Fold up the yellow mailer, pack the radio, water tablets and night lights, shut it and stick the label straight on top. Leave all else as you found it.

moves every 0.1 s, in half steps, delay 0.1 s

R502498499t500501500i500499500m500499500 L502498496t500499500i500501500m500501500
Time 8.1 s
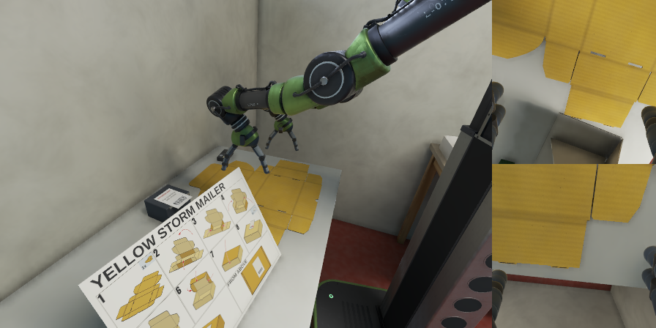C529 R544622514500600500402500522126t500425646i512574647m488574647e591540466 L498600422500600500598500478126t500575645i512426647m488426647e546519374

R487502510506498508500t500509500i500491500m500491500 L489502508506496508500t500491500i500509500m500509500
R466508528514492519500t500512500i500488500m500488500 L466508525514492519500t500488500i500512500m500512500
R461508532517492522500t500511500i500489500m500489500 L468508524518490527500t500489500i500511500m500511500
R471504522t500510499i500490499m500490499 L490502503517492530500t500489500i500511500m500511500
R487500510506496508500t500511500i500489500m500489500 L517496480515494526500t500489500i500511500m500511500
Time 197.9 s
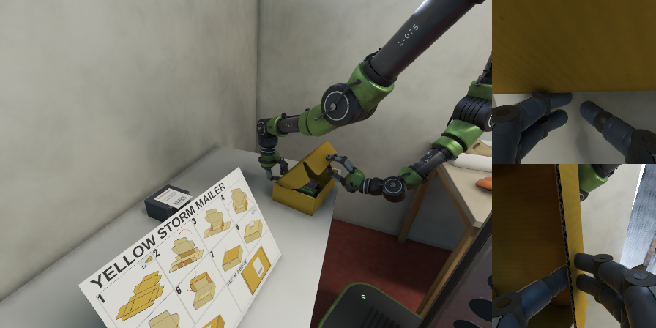C529 R578605445429453553538412472000t500492644i512507646m488507646e681552424 L537632461549583527434555449008t500514646i512489646m488487646e563537390

Ri500482491m500480490 Li500493502
hold
hold
Rt500510495i500491496m500489495 Li500492502
Rt500501500i500499500m500499500
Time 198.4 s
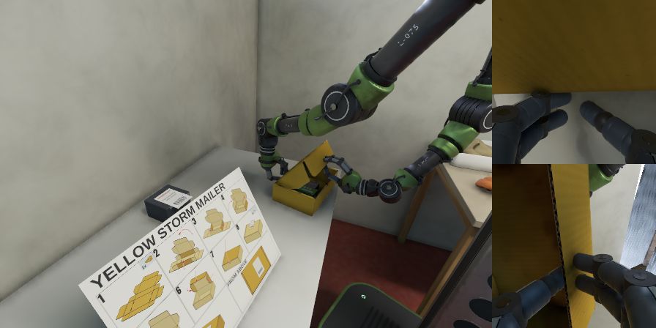C529 R577607446430452553538412472000t500491645i512507646m488507646e678553423 L537632461549583527434555449009t500514646i512489646m488487646e563537390

Rt500499500i500501500m500501500 Li500491503
R497500501t500497500i500503500m500503500
Rt500496500i500503500m500503500
Rt500492500i500507500m500508500 Li500492502
Rt500484500i500517499m500518499
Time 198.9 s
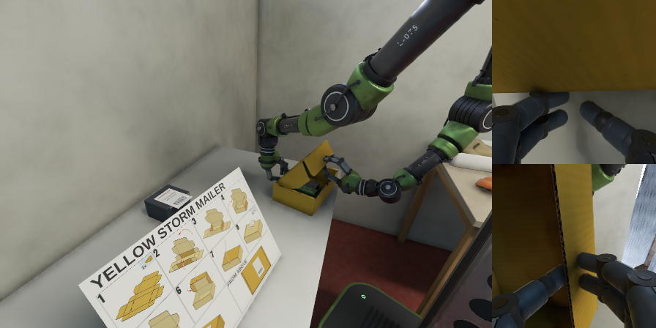C529 R576607446429453553538412472007t500488645i512512646m488512647e678553423 L536632461549583526434555449010t500514646i512487647m488487646e563537390

Ri500520499m500520499
Rt500490500i500518499m500517499
Ri500511499m500511499 Li500496501
hold
Ri500501500m500500499 Li500497501
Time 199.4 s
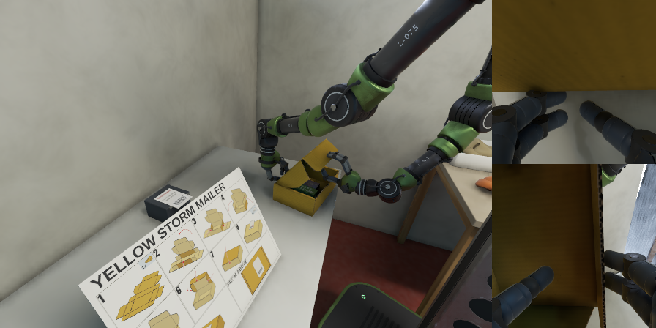C529 R576607446429453553538412472047t500472645i512535646m488535646e678553423 L537632461549583526434555449011t500514646i512484647m488487646e563537390

Ri500497501m500497500 Li500498501
Ri500495501m500494500 Li500498500
Ri500493501m500493501 Li500499500
Ri500492501m500492501
Ri500492500m500492501 Li500499500
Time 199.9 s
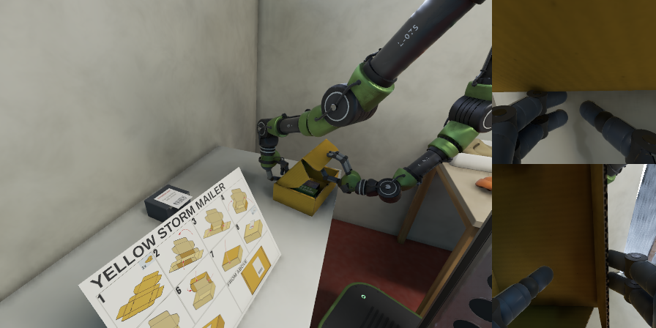C529 R576607446429453553538412472047t500471645i512535646m488535646e678553423 L537632461549583526434555449011t500514646i512485647m488487646e563537390

Ri500493500m500492500
Ri500493499m500493500 Li500500501
Rm500493499 Li500500501
Ri500495499
Li500501500
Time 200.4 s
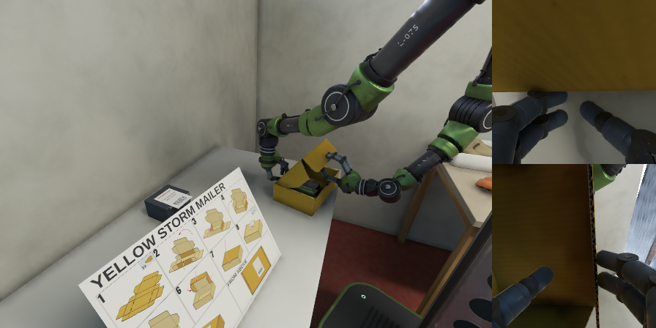C529 R576607446429453553537412472040t500471645i512528647m488528647e678553423 L537632461549583526434555449010t500514646i512485647m488487646e563537390

R517504487499500497500m500496500 Li500501499
R545512462494500492500
R562506447489500483500
R563488445481500475500t500499500i500498500
R555468451476500466500i500499500m500499499 Li500501499
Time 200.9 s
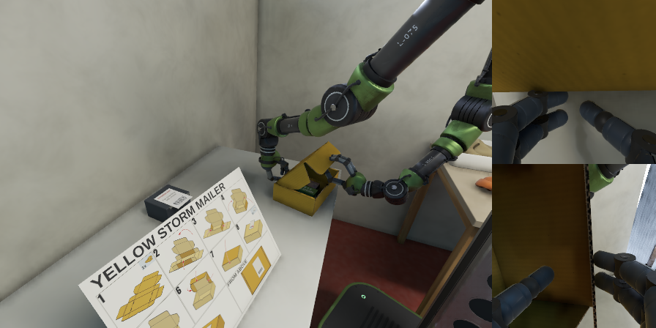C529 R581608442428457554534410474037t500472645i512526646m488526647e683552426 L537632461549583526434555449010t500514646i512486647m488487646e563537390

R545452456471500462500i500502500
R536444462469500460500m500502500 Li500501500
R529442465469498460500m500503500 Li500501500
R518442472469498460500
R509444480471498462500m500502500 Li500501500
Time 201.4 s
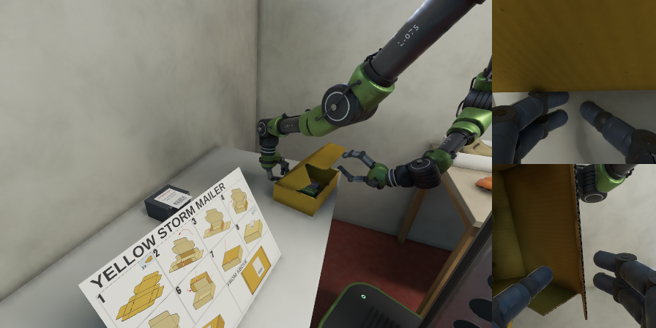C529 R590601434421488560509401493039t500471645i512527646m488526646e699547440 L537632461549583526434555449010t500514646i512487646m488487646e563537390

R497446490471500462500
R488448498471500462500
R479448506471500461500
R471448511469500460500
R466448514469500462500
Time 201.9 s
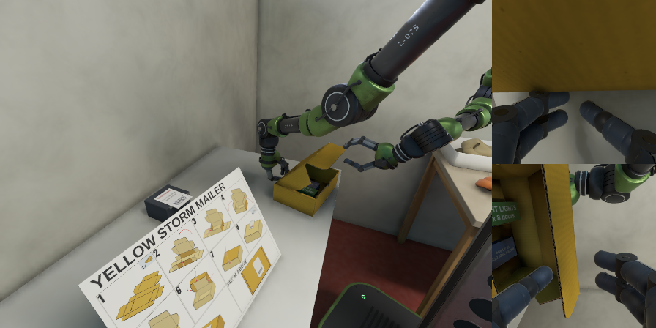C529 R590591433423523559481403514040t500471645i512527646m488528646e706545439 L537632461549583526434555449009t500514646i512487646m488487646e563537390

R465448516469498462500
R463450515471498462500
R464450517471498462500
R470458515475500468500 Li500500501
R482472509484500480500
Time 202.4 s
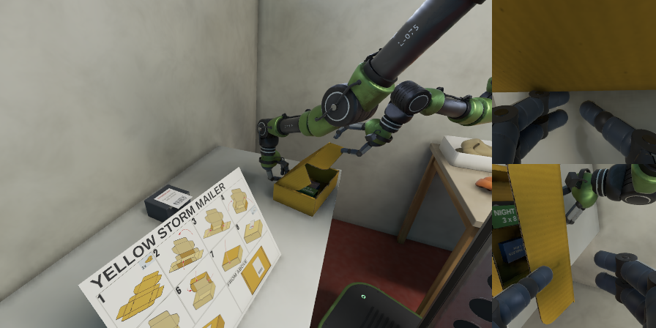C529 R583582436433555550456416533040t500471645i512527646m488528646e697549426 L537632461549583526434555449009t500514646i512487646m488487646e563537390

hold
hold
Li500500499
hold
hold
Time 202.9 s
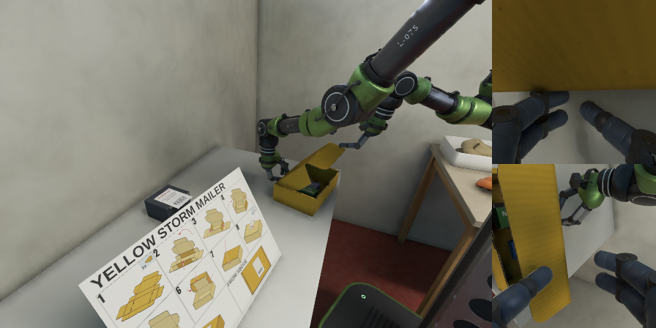C529 R581578437438564546449423539040t500471645i512527646m488528646e690551423 L537632461549583526434555449009t500514646i512487647m488487646e563537390

hold
R480538514
R466574526501500498500
R471588524498500495500
R489578509492500491500
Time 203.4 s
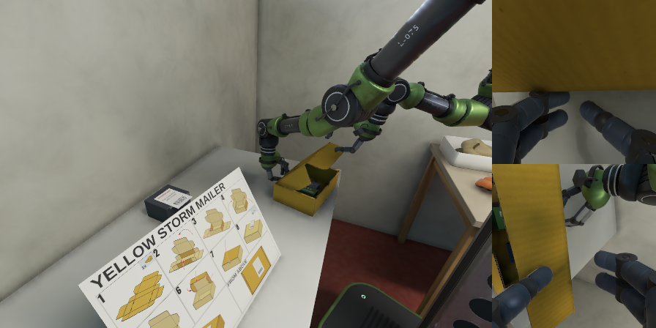C529 R577585440439564546448424539040t500471645i512527646m488528646e688551423 L537632461549583526434555449009t500514646i512487646m488487646e563537390

R503576497489500488500
R509582492490500486500
R503582499490500486500
R492574506491500489500
R483562513489500488500
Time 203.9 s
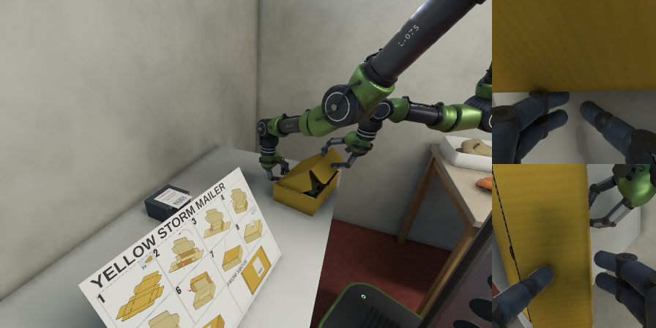C529 R577602440445572542442431543039t500472645i512527646m488528646e685552422 L537632461549583526434555449009t500514646i512487646m488487646e563537390

R480554514490500486500
R485552512496500494500
R492552506504500506500t500499501
R501552498513500517500 Li500499501
R511546491516500522500t500500501
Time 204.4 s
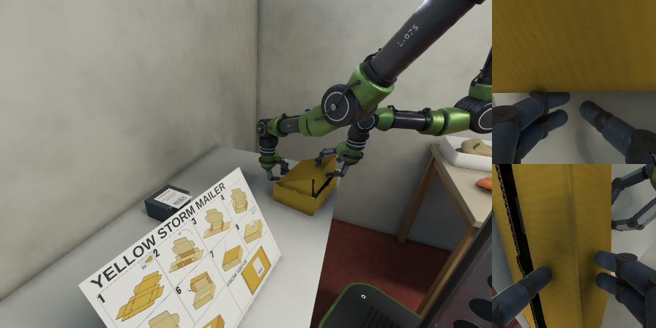C529 R574613442448576539439435545041t500470645i512527646m488528646e678553422 L537632461549583526434555449009t500514646i512487646m488487646e563537390

R529526478507500511500
R543508468495500496500
R540516469489500488500t500502500
R531536477490500486500i500498500m500498500
R518558485t500501499
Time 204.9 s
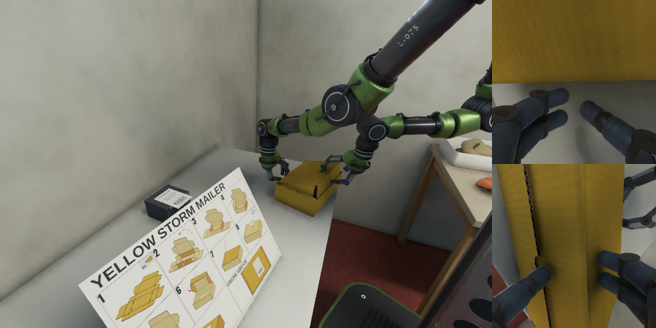C529 R580618438446574540441433545043t500470646i512530647m488530647e685552422 L537632461549583526434555449010t500514646i512487647m488487646e563537390

R509564492i500497500m500497500
R506552496i500496500
R503534497m500497500
Ri500497500m500497500
R503508499
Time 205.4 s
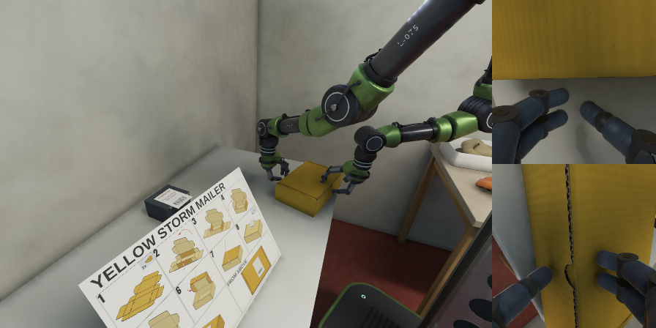C529 R582629437448576539439435546041t500471645i512529647m488529647e683552422 L537632461549583526434555449010t500514646i512487647m488487646e563537390

Ri500496499
hold
hold
R515472493m500496499 L491464497
R530440487i500496499 L479428493
R539414484i500499500m500499500 L473400480
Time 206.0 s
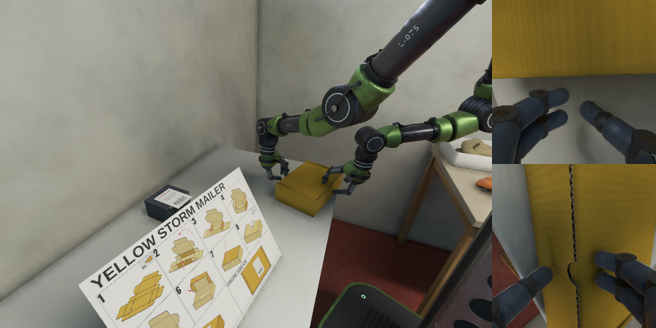C529 R583627436449576539439435546038t500471645i512526646m488527646e684552422 L536630461549583526434555449010t500514646i512487647m488487646e564538390

R543410485i500502500m500502500 L477396469
R534434488 L485424470
hold
R507486498
L499496497
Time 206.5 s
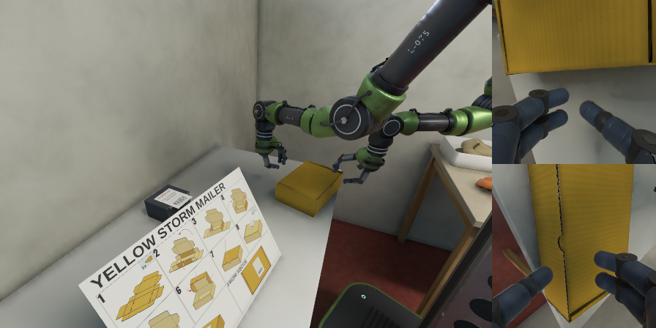C529 R589614434448576539439436546040t500471645i512528646m488528646e693551423 L533614456549583527434555449010t500514646i512487647m488487646e566542382

hold
hold
R503464497t500505500i500496500m500496500 L503464499
R503430497 L503430497
R501404498i500496500m500496500 L503402499
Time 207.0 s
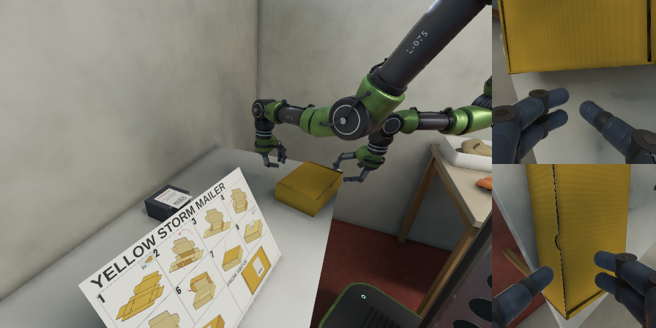C529 R589611434449576539439436546036t500473645i512526646m488526646e693550423 L532612456549583526434555449010t500514646i512487647m488487646e566542381

R501402498i500499500m500499500 L501400496
R500428500t500508498i500494499m500494499 L501426498
R500460500t500502500i500499500m500499500
Rt500507498i500495499m500495499
Rt500497501i500501501m500501501
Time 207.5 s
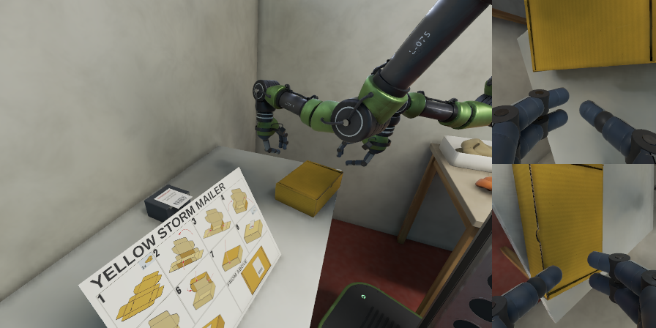C529 R589597434449577539439436546025t500480644i512521646m488521646e693550423 L532597456549583526434555449010t500514646i512487647m488487646e567543380

L503496499
R503498497
hold
B501502500
B504509500
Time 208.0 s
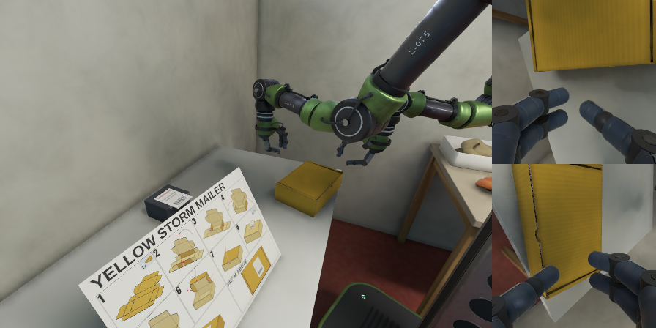C529 R589596434449576539439435546028t500477645i512522647m488522647e693550423 L532597456549583526434555449010t500514646i512487647m488487646e567543380

B508519500
B512528500
R489500494 L489502494 B516537500
B519545500
B521552500
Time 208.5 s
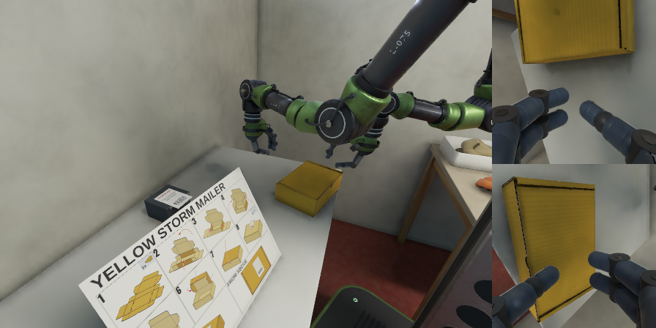C529 R575596429448576539439435546028t500477645i512522647m488522647e681551418 L518597451549583526434555449010t500514646i512487647m488487646e555543376

B523556500
B525559500
B526561500
B526561500
B526560500
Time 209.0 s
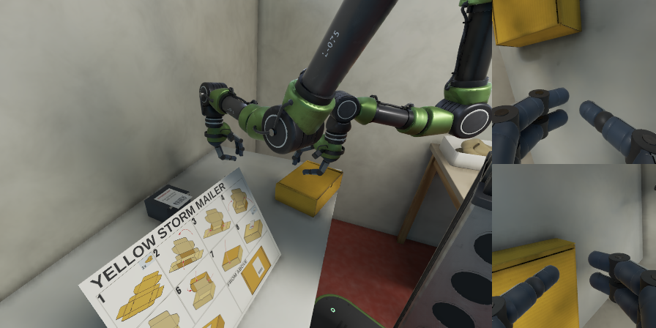C529 R543596417449576539439435546028t500477645i512522647m488522647e650550407 L486597439549583526434555449010t500514646i512487647m488487646e524543364

B525557501
B522553501
B519547500
B517539500
B514531500
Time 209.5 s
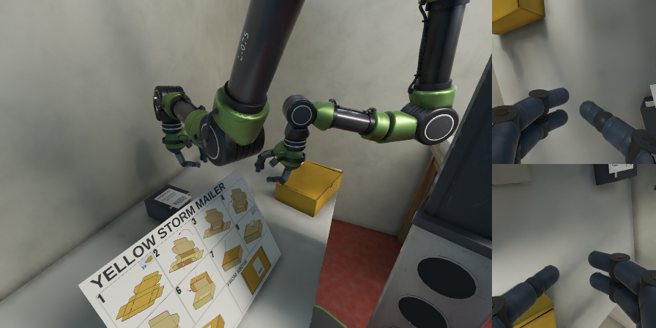C529 R513596406449577539439436546028t500477645i512522647m488522647e620550395 L456597428549583526434555449010t500514646i512487647m488487646e494543353

B509522500
B505512500
hold
hold
hold
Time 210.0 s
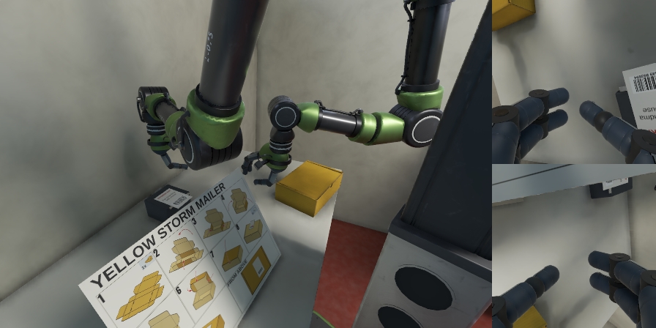C529 R505596403449576539439436546028t500477645i512522647m488522647e609550392 L448597425549583526434555449010t500514646i512487647m488487646e483543349

hold
hold
hold
hold
hold
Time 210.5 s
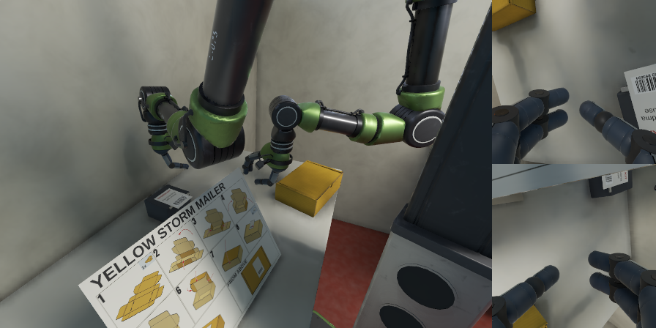C529 R505596403449576539439436546028t500477645i512522647m488522647e609550392 L448597425549583526434555449010t500514646i512487647m488487646e483543349

hold
R498500529502490511500
R491502558507480522500
R484506577510472531500
R480510578512468534500
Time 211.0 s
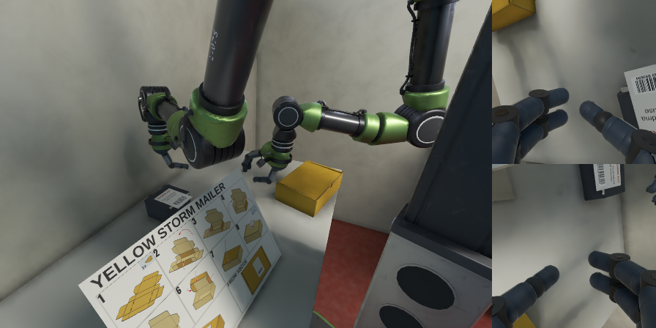C529 R504597408441572536441431541028t500477645i512522647m488522647e611550390 L448597425549583526434555449010t500514646i512487647m488487646e483543349

R468520567513468536500
R458532553513468536500
R445546536513468536500
R435556522513468536500
R430562514513468536500
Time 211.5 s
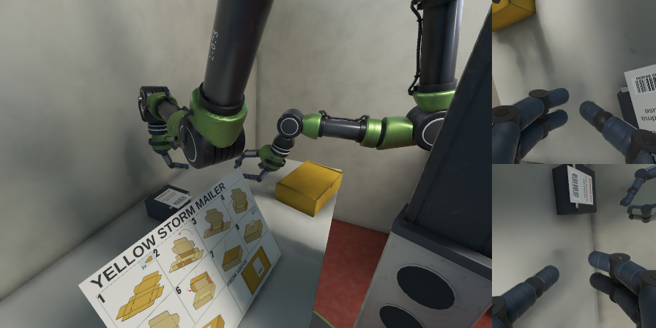C529 R495602420419552525452415523028t500477645i512522647m488522647e614549383 L448597425549583526434555449010t500514646i512487647m488487646e483543349

R425566510511468536500
R419568502512468534500
R412570493512470534500
R402570477510472531500
R396566464510476527500
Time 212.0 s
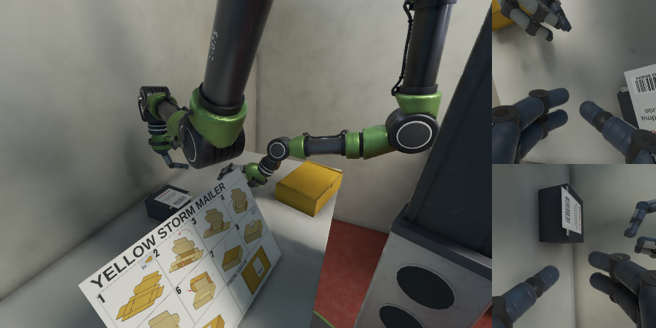C529 R478615420405529508471405508028t500477645i512522647m488522647e602552385 L448597425549583526434555449010t500514646i512487647m488487646e483543349

R392564452509478524500
R395558449507480522500
R425540459506486515500
R459522477
R487508489
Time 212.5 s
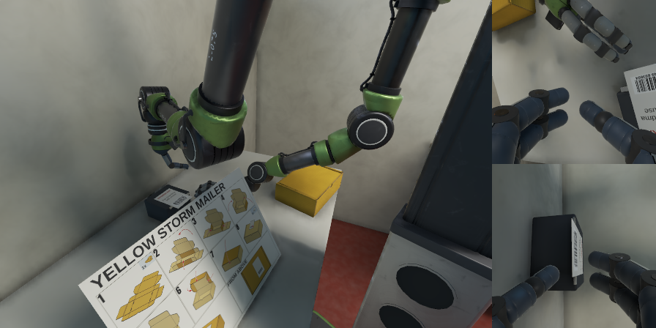C529 R458626412401514496486401500028t500477645i512522647m488522647e581553393 L448597425549583526434555449010t500514646i512487647m488487646e483543349

hold
hold
hold
R488498498
R473498497
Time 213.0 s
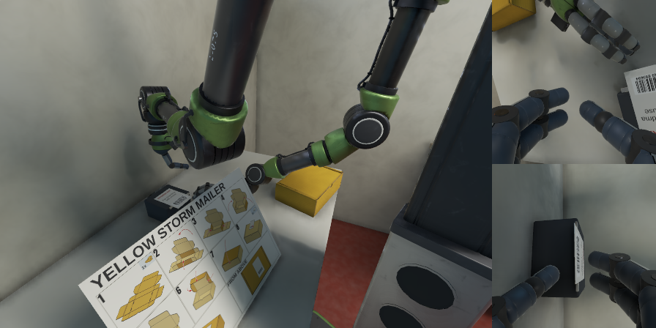C529 R457627411401514496486401499028t500477645i512522647m488522647e578552394 L448597425549583526434555449010t500514646i512487647m488487646e483543349

R457498496
R449500495
R451502496
R459500496
R475500498
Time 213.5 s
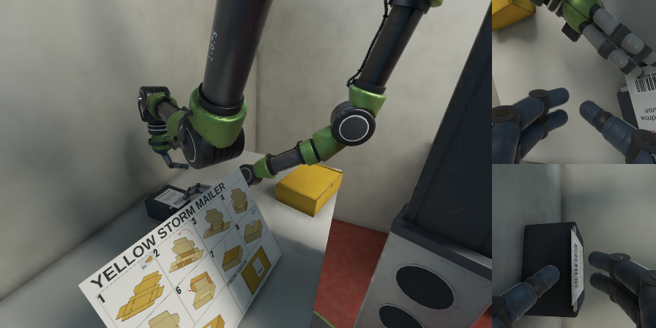C529 R448627410401513496487401499028t500477645i512522647m488522647e570551396 L448597425549583526434555449010t500514646i512487647m488487646e483543349

R488498498
hold
hold
hold
hold
hold
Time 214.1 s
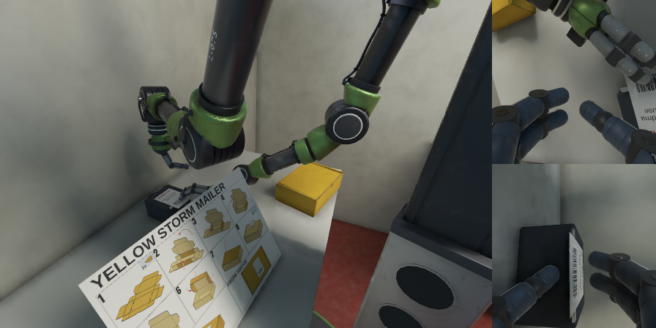C529 R446627410401514496486401499028t500477645i512522647m488522647e566550396 L448597425549583526434555449010t500514646i512487647m488487646e483543349

R502498501
hold
R502498501
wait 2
Rt500504500i500495500m500494500
hold
Rt500504500i500494500
Rt500504500i500494500m500494500
Rt500504500i500494500m500494500
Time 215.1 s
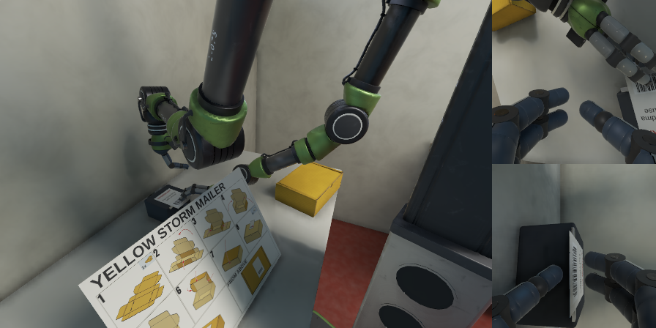C529 R446627411401514496486401499020t500481645i512518647m488517647e566550396 L448597425549583526434555449010t500514646i512487647m488487646e483543349

Rt500504500i500494500m500494500
Rt500504501i500494500m500494500
Rt500504501i500494500m500494500
Rt500505500i500494500m500494500
Rt500506500i500495500m500495500
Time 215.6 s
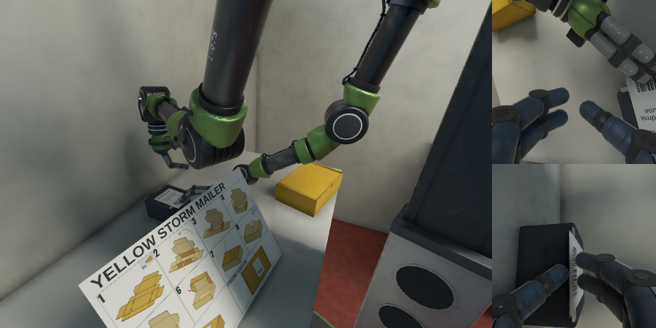C529 R446627411401514496486401499006t500486646i512509647m488509647e566550396 L448597425549583526434555449010t500514646i512487647m488487646e483543349

Rt500506499
Rt500502499i500498499m500498499
Rt500505497i500494497m500494497
Rt500509495i500491496m500491496
Rt500511495i500491496m500491496
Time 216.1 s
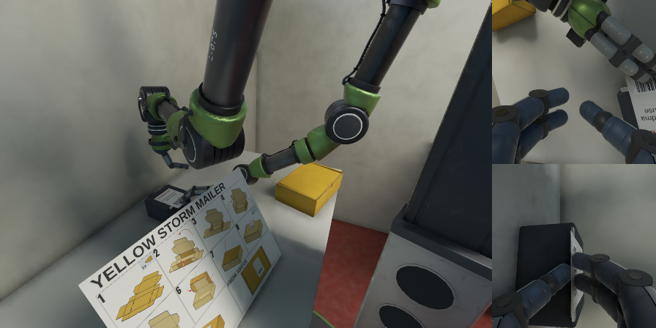C529 R446627411401514496486401499000t500490646i512506647m488505647e566550396 L448597425549583526434555449010t500514646i512487647m488487646e483543349

hold
hold
hold
R504500499
hold
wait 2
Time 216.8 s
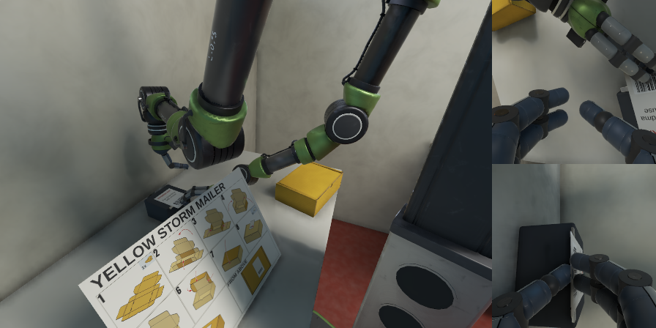C529 R446627411401514495486401499000t500492645i512505647m488505647e566550396 L448597425549583526434555449010t500514646i512487647m488487646e483543349

R510494497
R515488493
R522482491
R528476486
R529462484
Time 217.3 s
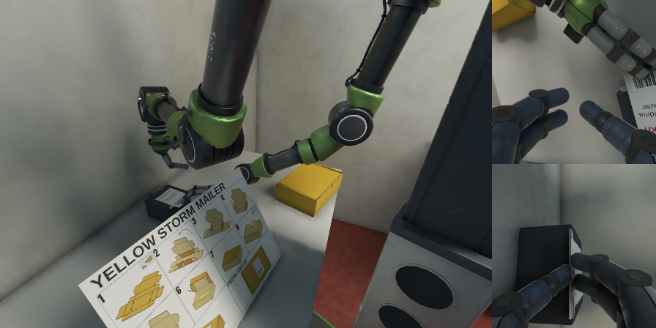C529 R448626410401514496486401499000t500492645i512505647m488505647e569551396 L448597425549583526434555449010t500514646i512487647m488487646e483543349

R534450480
R539440478
R545432475
R552420471
R559416470
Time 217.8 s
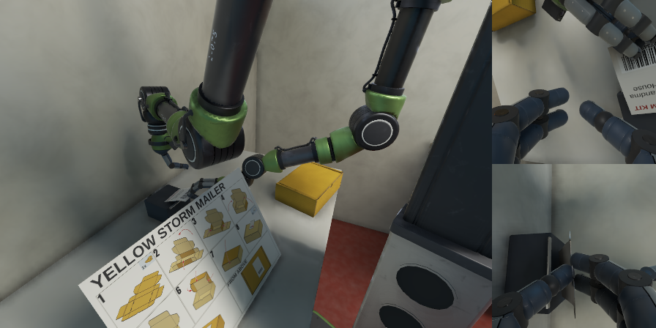C529 R455615406401514496486401499000t500492645i512505647m488505647e583553392 L448597425549583526434555449010t500514646i512487647m488487646e483543349

R546434476
hold
R511484493
hold
hold
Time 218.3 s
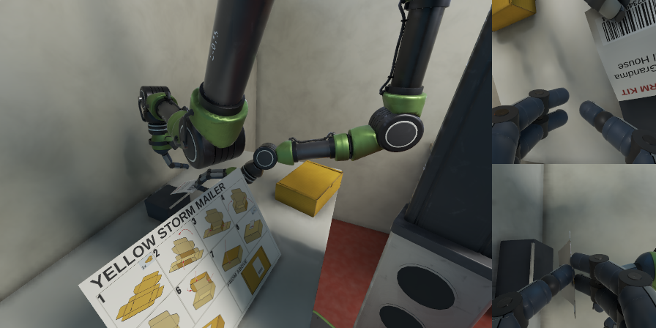C529 R462605402401514496486401499000t500492645i512505647m488505647e595553390 L448597425549583526434555449010t500514646i512487647m488487646e483543349

hold
R523498527500506500500 Lt500495500i500506500m500504501
R544496557500512500500
R561496580500518500500 Lt500495500i500506499m500505500
R564496590499520502500 Lt500495500i500506499m500506499
